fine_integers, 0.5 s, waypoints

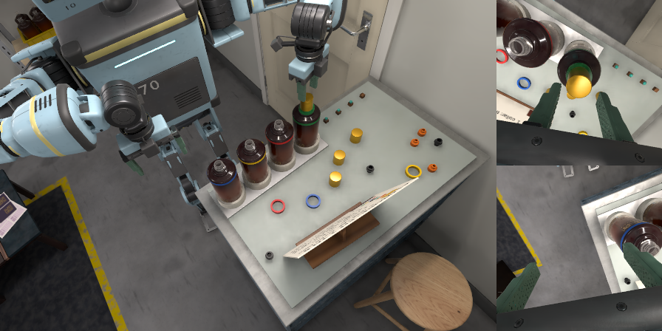R 355 -86 288, 0 0 -100, 0 100 0, 110. L 355 348 277, 0 0 -100, -41 91 0, 47. Base. Camera 863 -2 910, -51 13 -85, 45 88 -14
35517,-8631,28787,-27,-31394,-75,11000,35535,34765,27702,-6511,30708,-8,4733,0,0,0

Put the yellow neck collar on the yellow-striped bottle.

35547,-8624,28687,-27,-31376,-74,11000,35599,34750,28408,-6488,30751,15,4733,5,-3,0
